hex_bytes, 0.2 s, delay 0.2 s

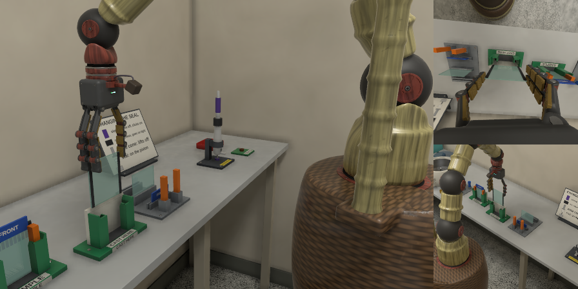R -244 258 778, -1 100 0, -33 0 -94, 98. Camera 1266, 0 28 96, 100 -1 0

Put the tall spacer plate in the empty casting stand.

7FE7FC91C7F78127F34BF
